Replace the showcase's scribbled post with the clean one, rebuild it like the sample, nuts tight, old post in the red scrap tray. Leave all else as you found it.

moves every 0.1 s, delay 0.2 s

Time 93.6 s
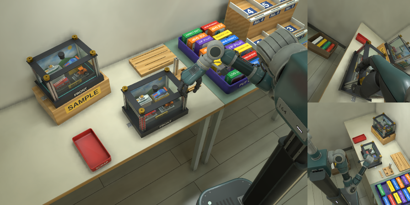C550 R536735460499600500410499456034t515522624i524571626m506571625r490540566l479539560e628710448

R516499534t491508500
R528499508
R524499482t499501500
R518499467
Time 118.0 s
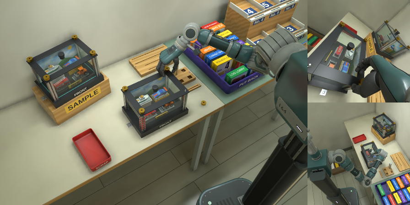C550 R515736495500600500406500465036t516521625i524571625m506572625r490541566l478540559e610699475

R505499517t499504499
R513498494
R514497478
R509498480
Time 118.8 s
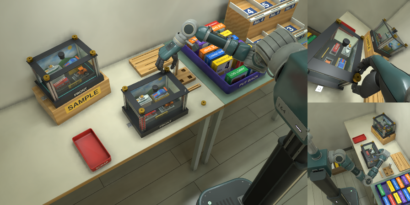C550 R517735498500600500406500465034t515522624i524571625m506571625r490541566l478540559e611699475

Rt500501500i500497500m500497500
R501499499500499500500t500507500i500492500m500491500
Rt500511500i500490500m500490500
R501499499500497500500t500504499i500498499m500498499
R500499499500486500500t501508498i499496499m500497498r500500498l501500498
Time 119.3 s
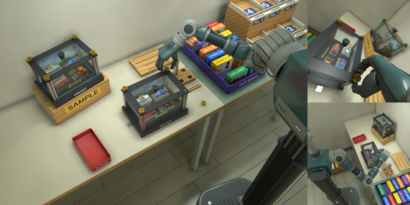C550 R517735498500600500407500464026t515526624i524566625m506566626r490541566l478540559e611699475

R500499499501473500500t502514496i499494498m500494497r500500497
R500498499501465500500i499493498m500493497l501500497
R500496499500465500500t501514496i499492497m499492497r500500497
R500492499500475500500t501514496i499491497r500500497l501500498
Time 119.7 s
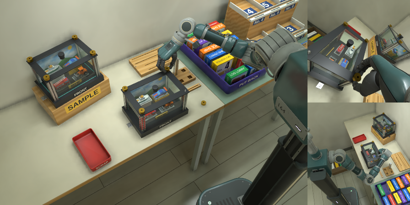C550 R517735498500600500419500441019t515530623i523565625m506564625r490541563l479540557e605695481

R501488499500487500500l500500498
R505483498500497500500i499492498m500493498r500500497l500500498
R510479497500504500500l500500498
R523484493500513499500
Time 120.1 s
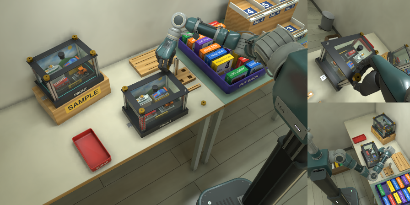C550 R517731499500600500441500419018t515530624i524564625m506563624r490540561l479540555e601690485

R537492490500522499500r500501498l500501498
R552499488500530500500
R559505486500535500500
R557519486500534500500t502515496r500501498l500501499
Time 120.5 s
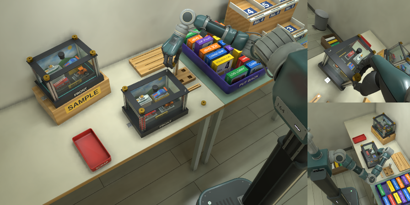C550 R528726496500600500424500435018t515530624i524564625m506563625r490541558l479540553e619695476

R548534488500529500500
R531550492499520500500
R516561495499512500500r499501499e506517460
R505567498e493518473
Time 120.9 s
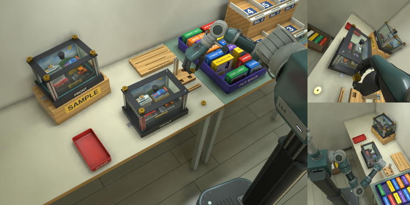C550 R551736491500600500403500475018t515530624i524564625m506563625r490542556l478541551e639701452

R501567499e487516482
R500560499
R500550498
R500535498
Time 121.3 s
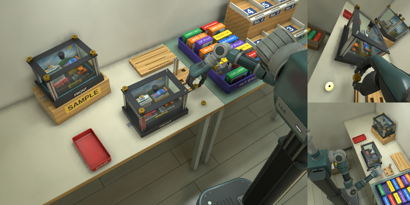C550 R553763490500600499402500481018t515530624i524564625m506563625r490542556l478541551e635708443

R499523499
R499511500
Rt502512496i499493498m500495498r500501500
Rt501510497i499494498
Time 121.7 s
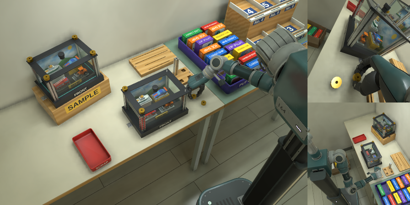C550 R553777490500600499402500481018t515530624i524564625m506563625r490542556l478541551e632710442

Rt501512496i499493498
Rt501510498i499494499m500496499
R500501499500501500500t500504500i500498500m500499500
Rt500499500i500501500m500501500
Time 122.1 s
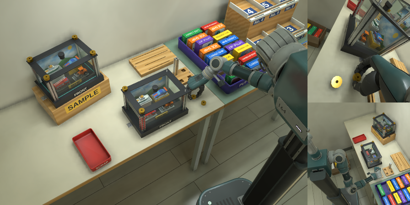C550 R553777490500600499402500481019t515530624i524564625m506563625r490543556l478541551e632710442

R500501498500501500500m500501500
Rt500498500i500502500m500502500
R500500499t500497500i500502500m500502500
R501498499t500493500i500505500m500506500r500499501l500499501
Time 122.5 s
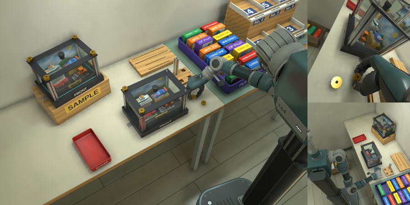C550 R553777490500600499402500482021t515529624i524566625m506565625r490543556l478541551e632710442

R501488499t500492501i499506500m500507500r500500503l500499504
R500475498i499504500r500499504l500499503
R500459498t500498501m500502500r500497505l501499506
R500448499r500498506l501499504e511491507
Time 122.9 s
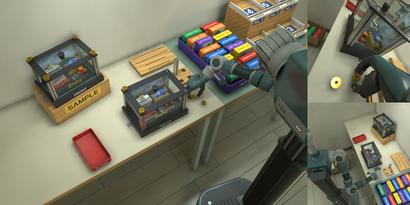C550 R553773490500600499402500482035t515522624i524572625m506572625r490543559l478540554e634709442

R500440499t500501500l501499504e511489510
R498437499r500501503e509488515
R492437497500502499500r500500502e504489519
R483441495500504499500l500500501e495493522
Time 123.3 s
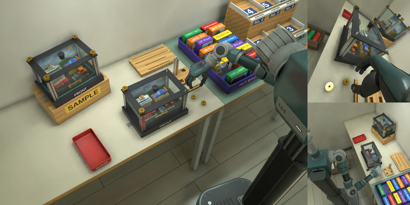C550 R553749490500600500402500483035t515522625i523572625m506572625r490541564l479539559e639704446

R468451492500507500500
R455464490500510500500
R444479488500513500500
R439490487500514500500
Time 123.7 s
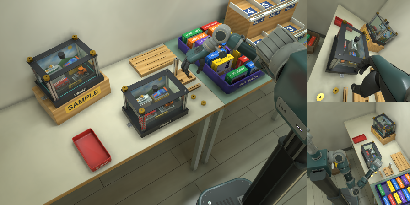C550 R541728488500600500400500492035t515522625i523572625m506572625r490540566l478539560e633704455

R437497486500515500500e444517510
R437499486500515500500e441516506
R437499486500515500500e439512503
R437498487500514501500e439508500
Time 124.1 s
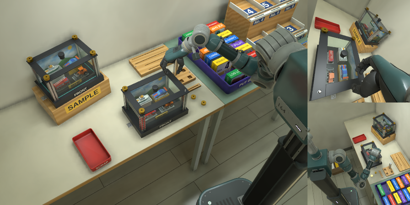C550 R515726483501600500401501513035t515522625i523572625m506572625r490540566l478539560e611710460

R437499487500514501500
R438500487500515501500
R442500487500514500500
R450501488500512500500
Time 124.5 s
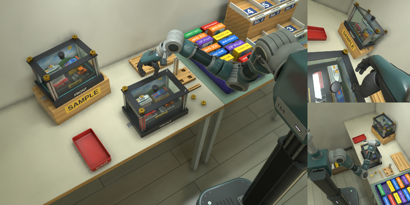C550 R485726477500600499407501536035t515522625i523572625m506572625r490540566l478539560e585712459

R465510492501508501500
R479520495501505501500
R492524497
R499520499500501501500
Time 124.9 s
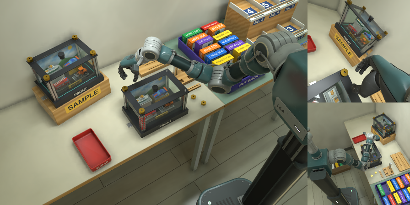C550 R472730474501600500411501545035t515522625i523572625m506572625r490540566l478539560e570711455

R502513499
hold
hold
hold
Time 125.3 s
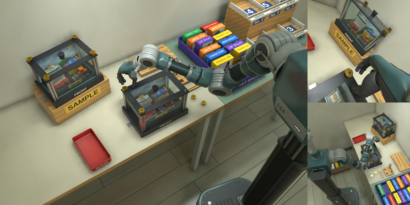C550 R471736474500600500411500546035t515522625i523572625m506572625r490540566l478539560e571712453

hold
R502499500
R503498500
hold
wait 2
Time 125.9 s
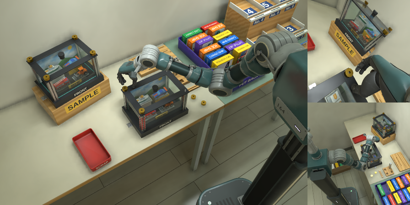C550 R472736474500600500411500546035t515522625i523572625m506572625r490540566l478539560e572713453

R509500496
R514500491
R508499480
R495499471
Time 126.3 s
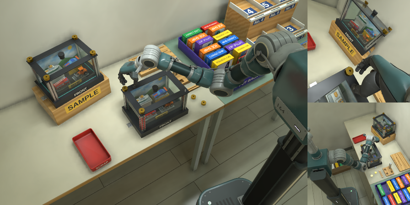C550 R474736473500600500411500546035t515522625i523572625m506572625r490540566l478539560e574714453

R486499465499500500500
R481500463i503495500
R476500483i501488499
R474500510i501495500m501490499
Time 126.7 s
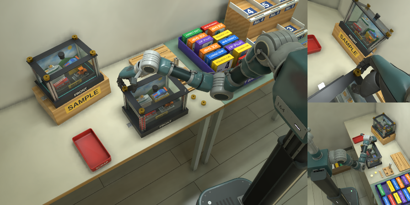C550 R470736463500600500412500547040t515522625i523575626m505580627r490540566l478539560e570715447

R490498537500500500500i500499500m501497500
R514500544i500501500
R534499526
R540498505t491507499m500501500
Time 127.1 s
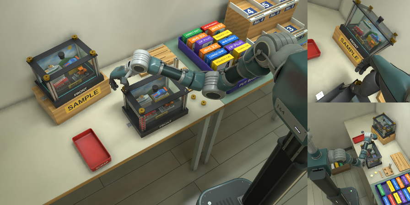C550 R465736470501600499411501546040t523515625i524571626m507571626r490540566l478539560e566712451

R522500480
R498499468t500501500
R484499464
R479500463
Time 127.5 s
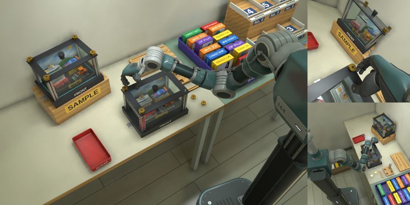C550 R475736469500600500412500548036t514522624i521574626m507572626r490540566l478539560e574715450

R474500481i503488499
R473500508m501491498
R489498536i500499500
R514500544i500501500m500499500
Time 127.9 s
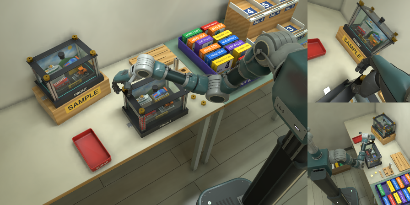C550 R463736462501600500411500546034t515522625i524571625m507572626r490540566l478539560e564713447

R535500526
R541499505
R522499480t496503499
R498498469t499501500
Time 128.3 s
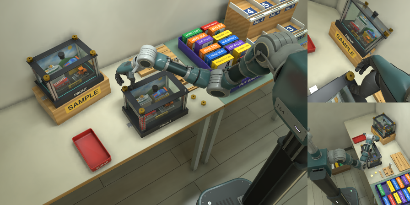C550 R474736473500600499411500546035t516521625i524572625m506571625r490540566l478539560e573714452

R483499465
R478500462i501498500
R474500481i502488499
R473500508m501491498
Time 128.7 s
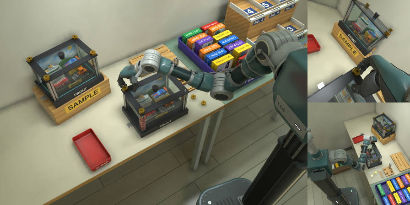C550 R470736463500600500412500548040t515522625i523575626m505579627r490540566l478539560e570715447

R490499536i501499500m500497499
R514500544i500501500
R535499526m500501500
R540498505t491507499
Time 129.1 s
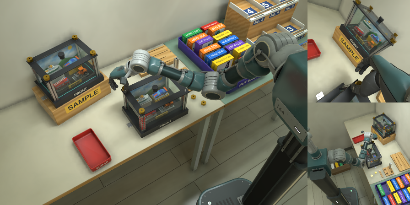C550 R465736470501600499411501546040t524516625i524571625m506571625r490540566l478539560e565712450

R522500480t497503499
R498499469
R484499465t500499500
R479500463t501500500i502498500
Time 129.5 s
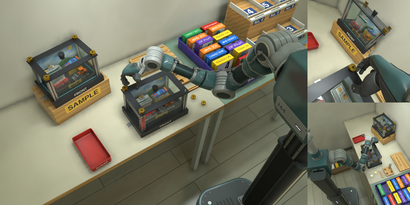C550 R475736469500600500412500548036t514522624i521574625m506572625r490540566l478539560e574715450

R474500482i502488499
R473500508m501491498
R490498535i501499500
R514500544m500499500
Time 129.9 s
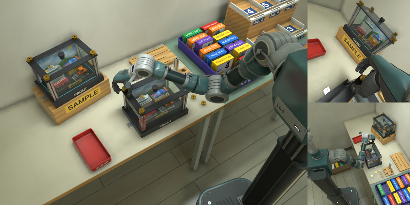C550 R463736462501600500411500546034t515522624i523571625m506572625r490540566l478539560e564713446

R534500526i500501500
R540498505t491506499
R522499480
R498499469t499501500
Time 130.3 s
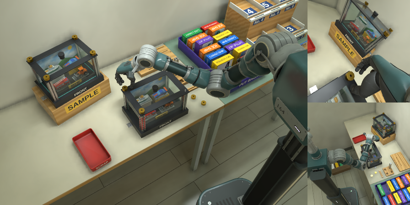C550 R474736473500600499411500546035t516521624i524571625m506571625r490540566l478539560e573714452

R484500465
R479500462i503498500
R474500481i503488499
R473500508m501491498
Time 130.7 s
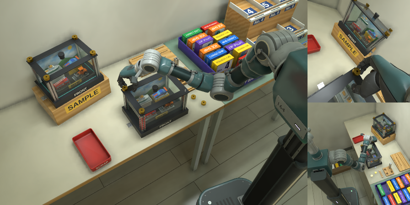C550 R470735463500600500412500548040t515522624i523576626m505580627r490540566l478539560e570715446

R490499536i500499500
R514500544m500499500
R534499526
R540498505t491506499m500501500
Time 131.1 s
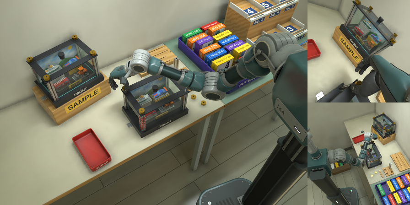C550 R465736470501600499411501546040t524516625i524571625m506571625r490540566l478539560e565712450

R522500480e519507496
R498500469
R484499465
R479499462i502499500
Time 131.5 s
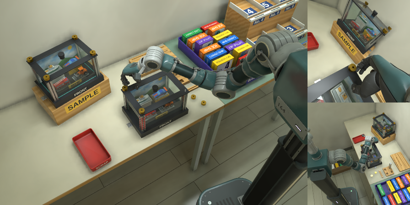C550 R474735469500600501412500548037t515522624i521577626m506572625r490540566l478539560e574714450

R473500481i502489499
R473500508m501491499
R490499536i500499500
R514500544m500499500
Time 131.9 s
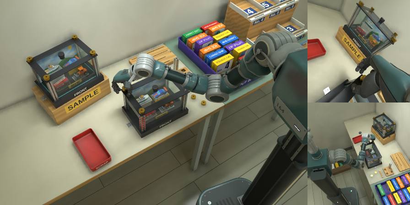C550 R463735462501600500411500546035t515522624i523571625m506572625r490540566l478539560e564712447

R532500527
R535498507t491507499
R518500482t498503500
R496499470
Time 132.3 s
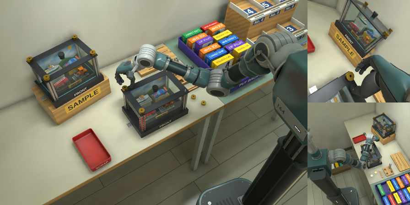C550 R473735474500600499411500546035t515521624i524572625m506571625r490540566l478539560e572713452

R484499465
R481500465
R480499484i501493499
R482499509i500498500m501495499
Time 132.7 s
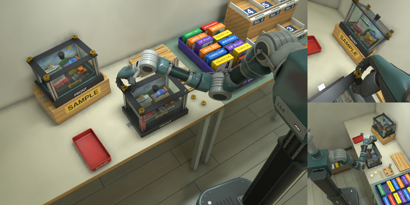C550 R468735462500600500412500547037t514522624i523573626m506576626r490540566l478539560e568714447

R497499533
R515500542i500501500
R523499529
R520498513
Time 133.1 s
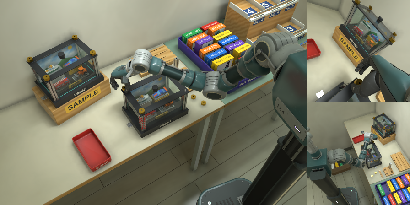C550 R466736470501600499411501546039t519518625i524571625m507571625r490540566l478539560e566712451

R512500499
hold
hold
hold
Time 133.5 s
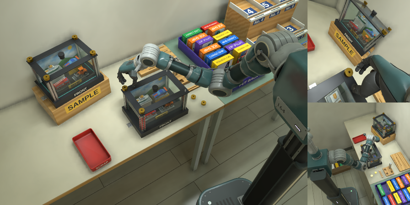C550 R472735474500600499411500546035t515522624i524572625m507571625r490540566l478539560e571713452

R508499497
R512500492
R505500482
R492499472
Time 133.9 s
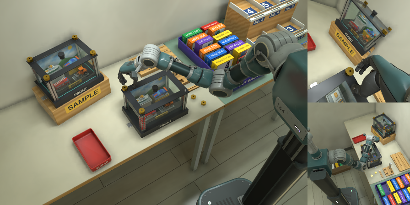C550 R474736473500600500411500546035t515522624i524572625m507571625r490540566l478539560e573714452

R484499466
R482500465500499500500
R481500485i500495500
R482499511i500499500
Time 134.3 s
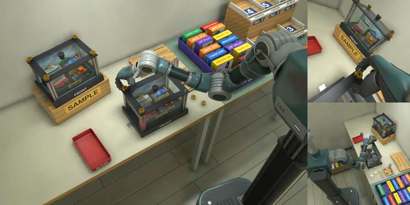C550 R468736461500600500411500546037t515522624i524573625m507575626r490540566l478539560e568714446

R497498534
R516500541
R529499526
R530499504
